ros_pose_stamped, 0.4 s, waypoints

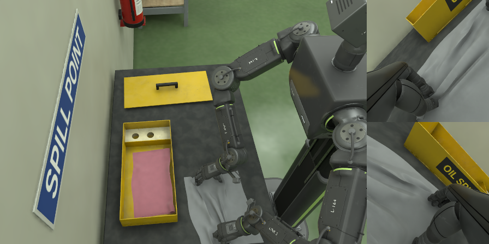R 401 73 15, -5 0 -100, 100 1 -5, 81, tips 12 -11 103, 17 88 105, 3 84 106, -11 90 102, -23 88 86. L 371 282 13, 1 0 -100, -100 -1 -1, 7, tips 13 -27 104, 17 -39 104, 3 -54 104, -11 -41 103, -24 -43 91. Base. Camera 552 603 1152, -5 -60 -80, -100 7 1
right_pose: {position: {x: 0.4008, y: 0.0725, z: 0.0150}, orientation: {x: -0.704, y: -0.710, z: 0.017, w: 0.016}}
right_gripper: {position: 0.0806}
right_thumb: {thumb_x: 0.0124, thumb_y: -0.0106, thumb_z: 0.1032}
right_index: {index_x: 0.0174, index_y: 0.0876, index_z: 0.1047}
right_middle: {middle_x: 0.0033, middle_y: 0.0843, middle_z: 0.1056}
right_ring: {ring_x: -0.0109, ring_y: 0.0902, ring_z: 0.1022}
right_little: {little_x: -0.0233, little_y: 0.0876, little_z: 0.0859}
left_pose: {position: {x: 0.3713, y: 0.2820, z: 0.0128}, orientation: {x: -0.710, y: 0.704, z: -0.004, w: 0.005}}
left_gripper: {position: 0.0068}
left_thumb: {thumb_x: 0.0129, thumb_y: -0.0273, thumb_z: 0.1044}
left_index: {index_x: 0.0170, index_y: -0.0390, index_z: 0.1044}
left_middle: {middle_x: 0.0034, middle_y: -0.0543, middle_z: 0.1042}
left_ring: {ring_x: -0.0106, ring_y: -0.0410, ring_z: 0.1026}
left_little: {little_x: -0.0235, little_y: -0.0426, little_z: 0.0915}
base: {forward: 0.0000, left: 0.0000, turn_left: 0.000}

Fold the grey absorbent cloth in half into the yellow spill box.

right_pose: {position: {x: 0.4075, y: 0.0732, z: 0.0135}, orientation: {x: -0.703, y: -0.710, z: 0.017, w: 0.019}}
right_thumb: {thumb_x: 0.0122, thumb_y: -0.0102, thumb_z: 0.1038}
right_index: {index_x: 0.0175, index_y: 0.0901, index_z: 0.1042}
right_middle: {middle_x: 0.0039, middle_y: 0.0902, middle_z: 0.1057}
right_little: {little_x: -0.0232, little_y: 0.0878, little_z: 0.0860}
left_pose: {position: {x: 0.3723, y: 0.2825, z: 0.0113}, orientation: {x: -0.710, y: 0.704, z: -0.009, w: 0.012}}
left_gripper: {position: 0.0000}
left_thumb: {thumb_x: 0.0139, thumb_y: -0.0407, thumb_z: 0.1003}
left_index: {index_x: 0.0161, index_y: -0.0314, index_z: 0.1012}
left_middle: {middle_x: 0.0033, middle_y: -0.0543, middle_z: 0.1043}
left_ring: {ring_x: -0.0106, ring_y: -0.0418, ring_z: 0.1025}
left_little: {little_x: -0.0234, little_y: -0.0426, little_z: 0.0915}
base: {forward: -0.0003, left: -0.0005, turn_left: 0.001}
